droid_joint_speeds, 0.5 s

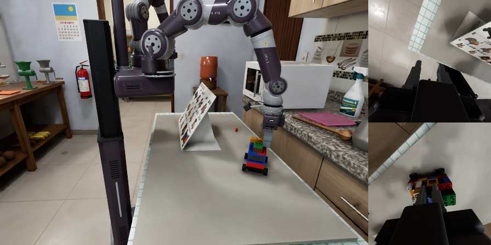R joints 32 51 25 80 0 23 10, 419 -414 929, 0 -1 -100, -66 -75 0, 15. L joints 40 -7 35 118 0 35 -41, 263 364 1138, 0 0 -100, -2 -100 0, 40. Torso joints 858. Base. Camera -119 -949 1262, 32 88 -34, 94 -34 1

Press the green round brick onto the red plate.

[0.00, 0.02, 0.00, -0.02, 0.00, 0.00, 0.00, 0.92, -0.01, 0.00, 0.00, 0.00, 0.00, 0.00, 0.01, 0.58, 0.000, 0.000, 0.000, 0.000]
